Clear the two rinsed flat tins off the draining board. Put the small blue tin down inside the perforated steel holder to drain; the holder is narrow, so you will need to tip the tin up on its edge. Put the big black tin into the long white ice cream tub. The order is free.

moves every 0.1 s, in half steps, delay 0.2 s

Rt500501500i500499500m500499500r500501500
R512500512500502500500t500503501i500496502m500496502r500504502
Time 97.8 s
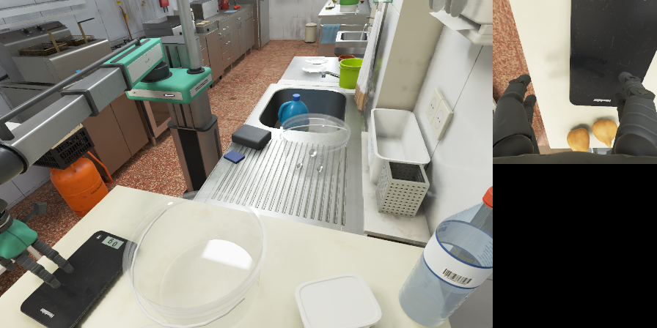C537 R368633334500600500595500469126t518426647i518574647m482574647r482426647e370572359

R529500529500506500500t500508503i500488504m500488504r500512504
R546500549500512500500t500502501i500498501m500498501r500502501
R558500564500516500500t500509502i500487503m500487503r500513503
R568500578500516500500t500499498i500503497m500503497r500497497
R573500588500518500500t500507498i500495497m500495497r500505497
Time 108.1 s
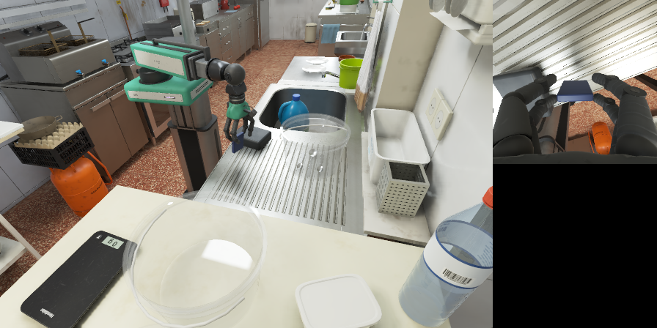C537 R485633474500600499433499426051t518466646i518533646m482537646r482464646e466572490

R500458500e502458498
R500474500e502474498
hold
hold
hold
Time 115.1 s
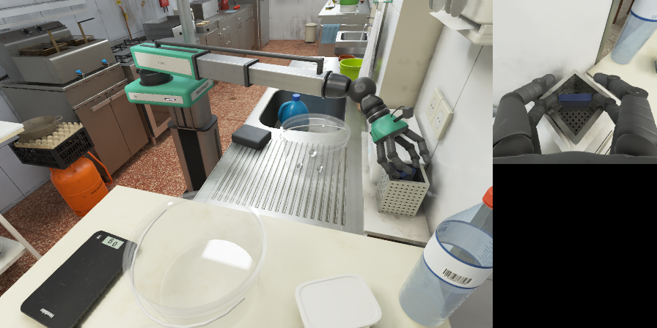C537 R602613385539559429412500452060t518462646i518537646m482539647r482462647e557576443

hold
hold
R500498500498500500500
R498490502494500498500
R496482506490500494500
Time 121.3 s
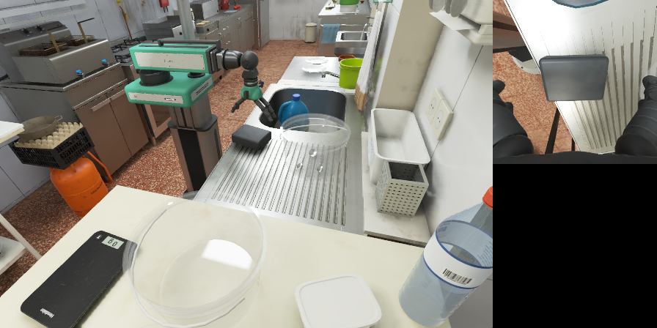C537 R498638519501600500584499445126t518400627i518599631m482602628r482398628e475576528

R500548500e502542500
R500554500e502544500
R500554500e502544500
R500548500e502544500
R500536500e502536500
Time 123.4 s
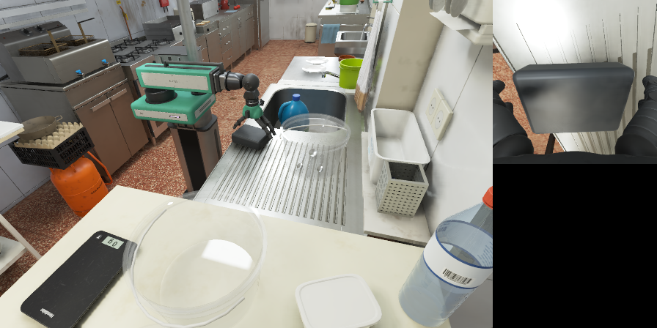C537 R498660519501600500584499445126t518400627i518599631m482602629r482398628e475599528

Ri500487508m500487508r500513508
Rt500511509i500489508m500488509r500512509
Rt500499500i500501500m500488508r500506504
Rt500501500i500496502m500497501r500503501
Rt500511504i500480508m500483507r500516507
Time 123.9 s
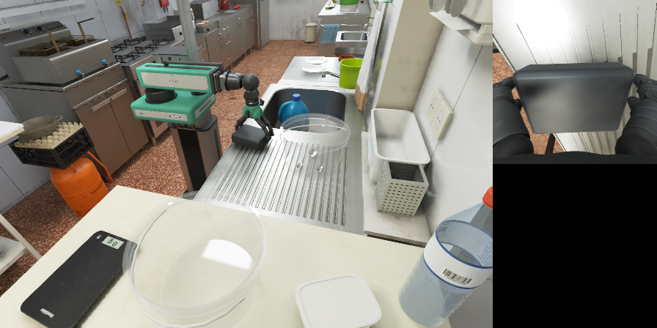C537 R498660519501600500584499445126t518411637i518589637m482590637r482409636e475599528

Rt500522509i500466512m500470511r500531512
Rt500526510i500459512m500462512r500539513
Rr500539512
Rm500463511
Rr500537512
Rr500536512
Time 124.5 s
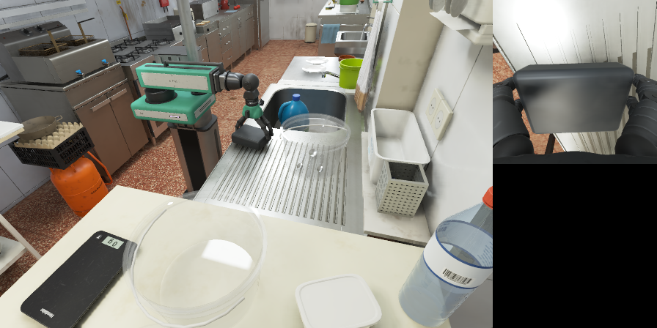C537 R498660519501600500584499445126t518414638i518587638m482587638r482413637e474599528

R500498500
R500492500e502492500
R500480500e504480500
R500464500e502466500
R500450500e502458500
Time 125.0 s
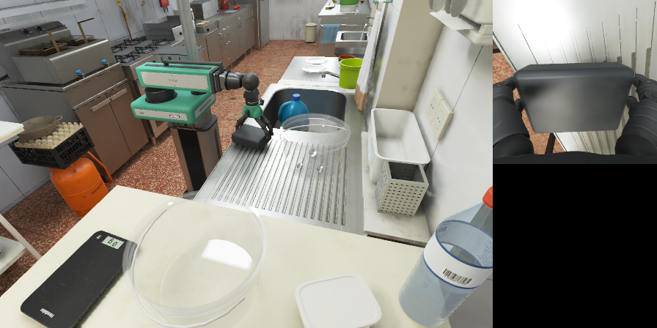C537 R498659519501600500584499445126t518414638i518587638m482587638r482413637e474598528

R500442500e502456500
R500440500e502456502
R500440500e502456502
R500442500498498502500e502458502
R500440500e502458502
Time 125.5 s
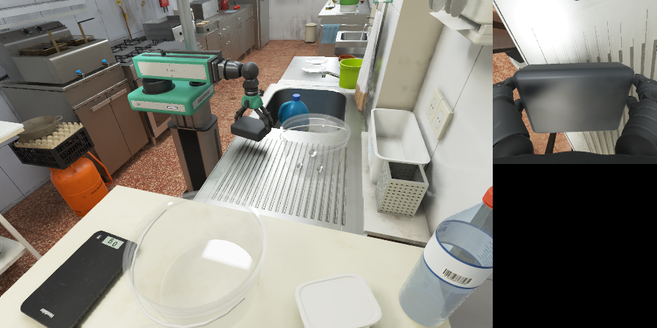C537 R499647519501600500584499445126t518414638i518587638m482587638r482413637e474587528

R500440500e500458500
R498440500e498458500
R498440500e498458500
R500442500e500458500
R500442500t500524509i500459512r500535511e500458500
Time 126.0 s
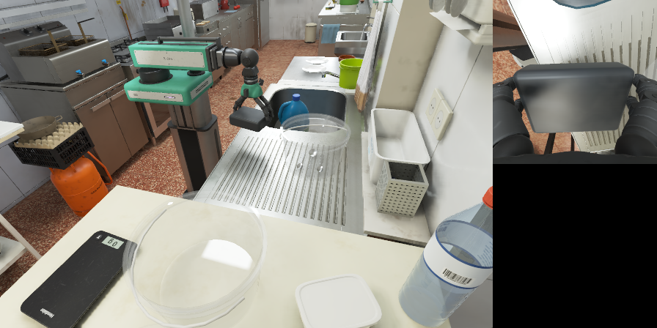C537 R498633519500600500584500446126t518414638i518587638m482587638r482413637e475572528

R500446500e500458500
R500456500e500460500
R500472500
R500492502
hold
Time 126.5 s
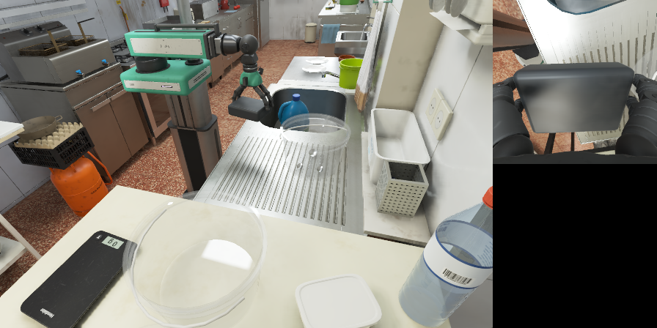C537 R498622519500600500584500446126t518414638i518587638m482587638r482413637e475562528

R500502500
hold
hold
R508498484508512494500
R515498466518526487500
R520494449525534479500
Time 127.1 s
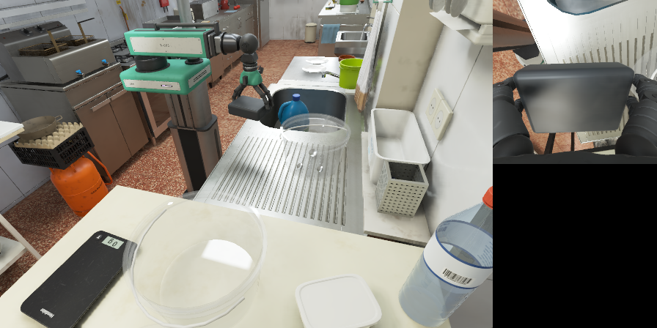C537 R499622519501600501584500445126t518414638i518587638m482587638r482413637e475561525

R526486439529542471500
R526476431529548465500
R526468427527550463500
R528458429523550459500
R530452429519550457500
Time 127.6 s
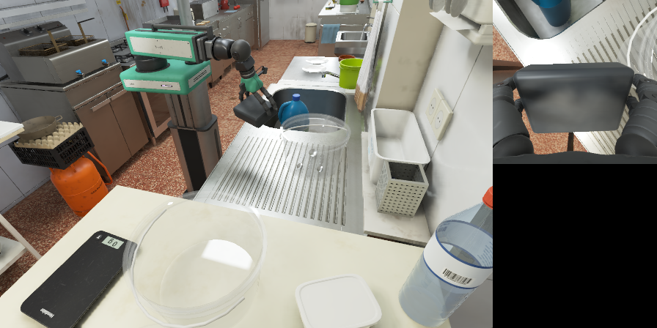C537 R505619505526594519560500420126t518414638i518587638m482587638r482413637e468561507

R536446429513548458500
R548442428509546458500
R562444432505542462500i500458512m500464511r500534511
R572448434503538466500
R582454439499534472500
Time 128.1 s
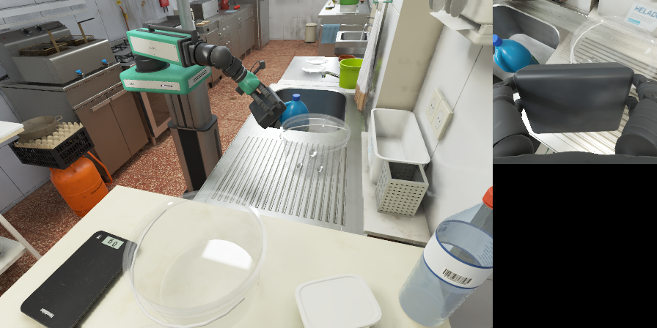C537 R517605485569572512517500402126t518414638i518587638m482587638r482413637e456561494

R588460443497528476500
R596468449497522482500
R601476453498520486500
R605482457498516490500
R607486459498512492500
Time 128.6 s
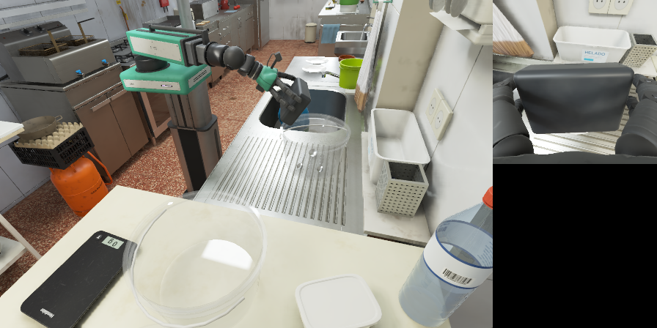C537 R541593467585552489487500401126t518414638i518587638m482587638r482413637e469561490

R607490461498508496500
R607496463498508498500
R609498463500506498500
R609498465500506498500
R609498465500506500500
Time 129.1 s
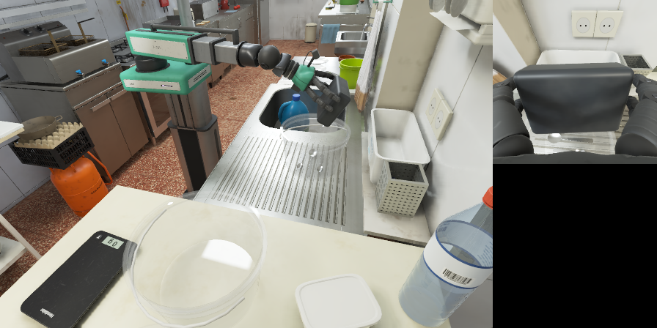C537 R570590455586547478476500403126t518414638i518587638m482587638r482413637e497561483

R607498465500506500500
R601498467500504500500
R591498469500504500500
R579498474500504500500
R565498478500504500500i500457512m500465511
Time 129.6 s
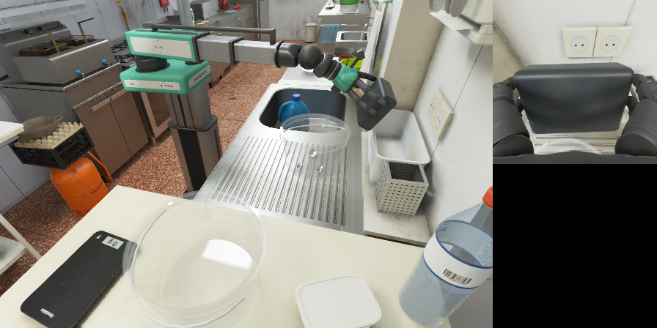C537 R601590445585547474471500404126t518414638i518587638m482587638r482413637e527561474

R550498484
R534498489500502500500
R516498494
hold
hold
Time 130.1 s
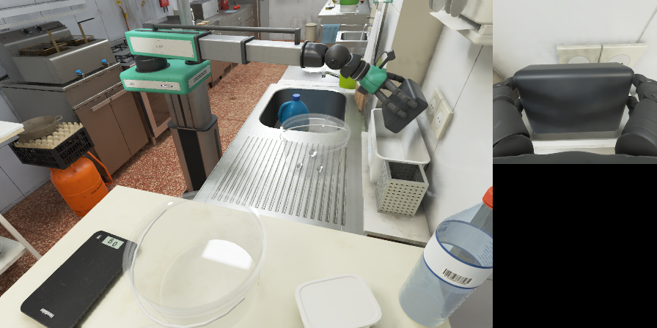C537 R618590440584547471468500405126t518414638i518587638m482587638r482413637e545561470

hold
hold
R498502502e498506500
R498516502e498520500
R500532500e500534500
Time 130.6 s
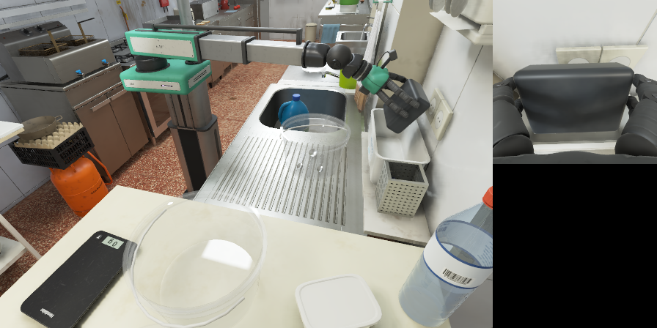C537 R618590439584547471468500405126t518414638i518587638m482587638r482413637e545561469

R500546500e502540498
R498552500e502544498
R498550500500500498500e502544500
R500548500e500544500
R500544500e500542500
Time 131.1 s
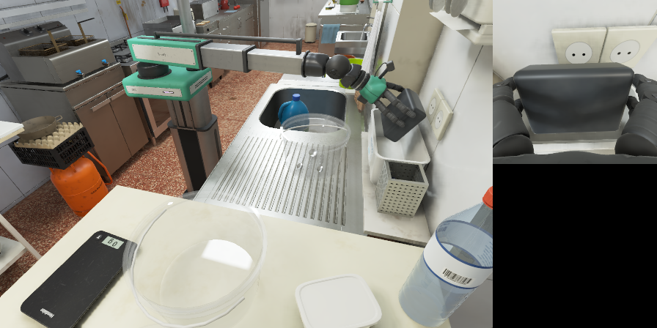C537 R618599439583548472468500405126t518414638i518587638m482587638r482413637e545569469

R498534502e496542502
R498518502e496524502
Rt500525509i500456512m500466511r500533511
R498496500
hold
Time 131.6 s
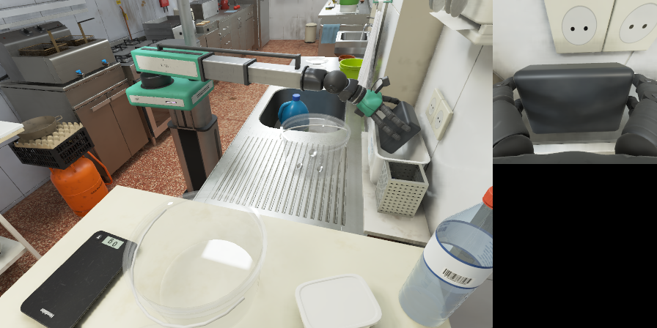C537 R619609439584546471468500405126t518414638i518587638m482587638r482413637e545580470

hold
R502510500502500506500
R504524500504498514500
R506534498507498520500
R506542498507498524500
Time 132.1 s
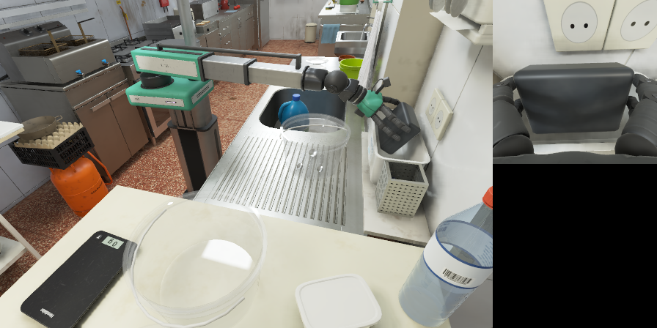C537 R619610439582549472468500405126t518414638i518587638m482587638r482413637e546580469

R506544498509498528500
R506544498509500528500
R506538498509500526500
R504532500507500522500
R502524500504500516500
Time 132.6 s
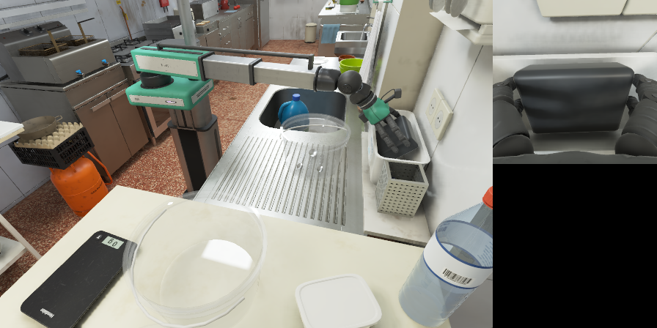C537 R620622439569569477469500405126t518414638i518587638m482587638r482413637e555580465

R502516500504500510500
R500508500502500506500
hold
hold
R500502500t500519507i500466511m500475509r500524509
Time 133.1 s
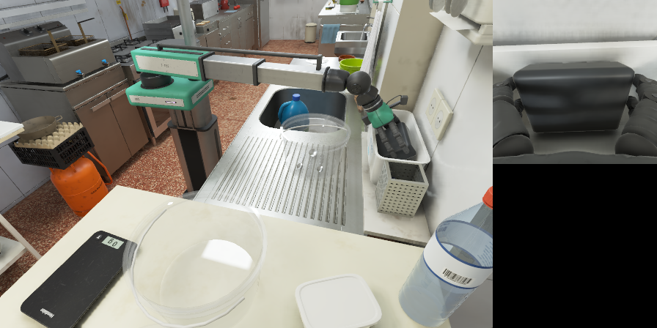C537 R621627439561577479469499405126t518414638i518587638m482587638r482413637e561580463

Rt500506503i500489505m500492504r500508504
Rt500499500i500501500m500501500r500499500
Rt500498499i500502499m500502499r500498500
Rt500497498i500503498m500503498r500497499
Rt500496496i500504497m500504497r500495497
Rt500488491i500512493m500512493r500490494
Ri500511493m500511493r500490493
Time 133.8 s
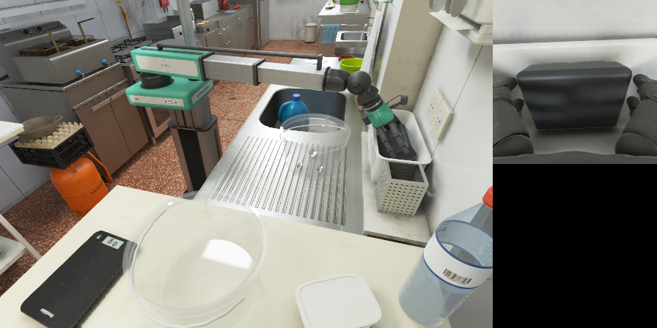C537 R621627439561577480469499405126t518411636i518590636m482590636r482410636e562580463

Ri500509495r500492495
hold
R500498500500500498500t500499499i500501499m500502499r500497498
R494484502498500488500m500502498
R488468504493500476500m500502499
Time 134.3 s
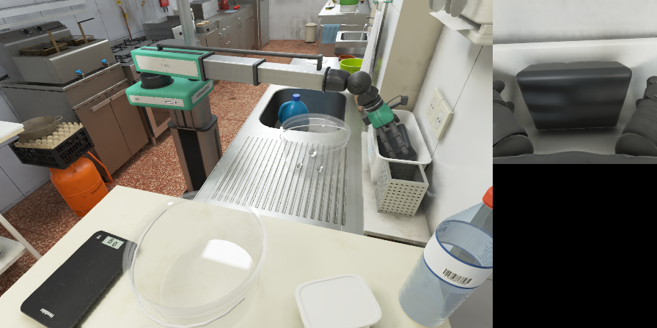C537 R621627439561577480469500405126t518399628i518602629m482601630r482398629e562580463

R478450507491500468500
R470440509489500462500
R456434513487500462500
R447438518489500466500
R443442518491500470500
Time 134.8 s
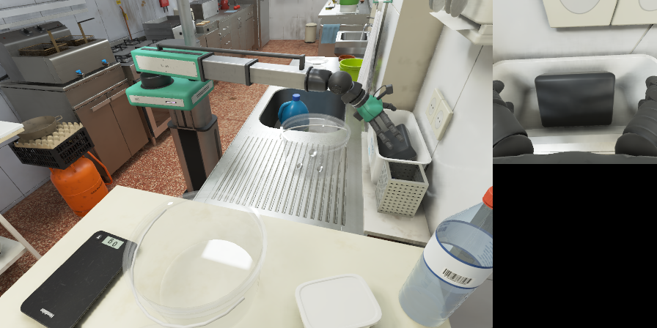C537 R614613441580554474469501405126t518399627i518601629m482603629r482398629e543580469

R445448518491500474500
R452458515493500480500
R460466513494500484500
R470472509496500488500
R478480507498500490500
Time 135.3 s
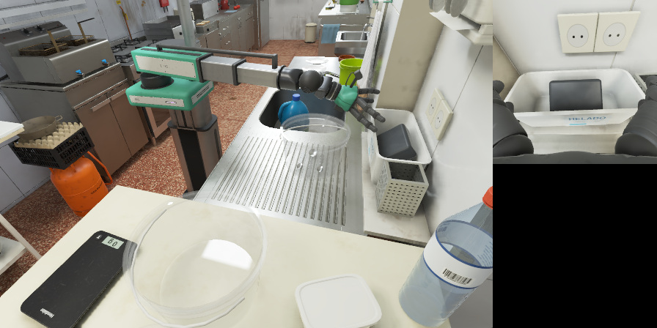C537 R602601445590534471469501405126t518399627i518601629m482603629r482398629e526580475

R490490502
hold
hold
hold
hold
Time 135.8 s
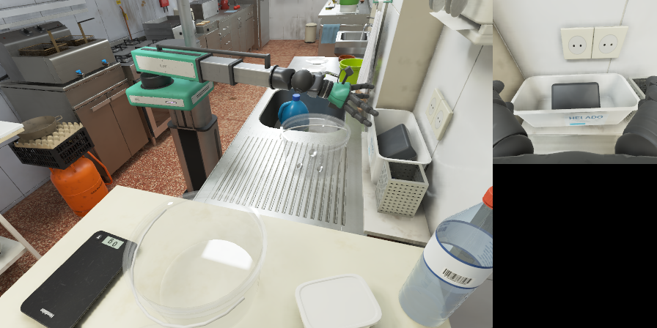C537 R598597446591528471469501405126t518399627i518601629m482603629r482398629e520580477

hold
hold
hold
hold
hold
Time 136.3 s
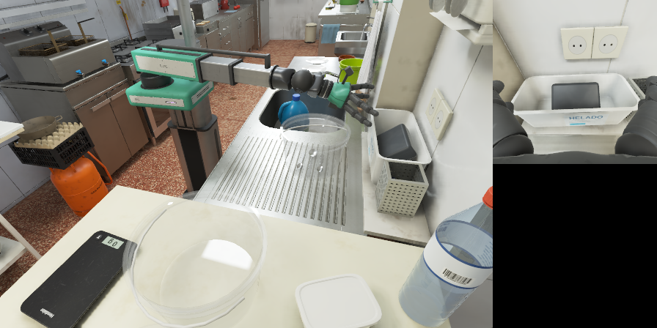C537 R598597446591528471469501405126t518399627i518601629m482603629r482398629e520580477

hold
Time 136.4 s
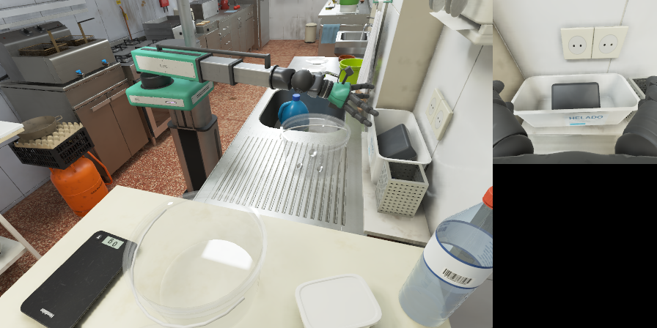C537 R598597446591528471469501405126t518399627i518601629m482603629r482398629e520580477

R500498500
done
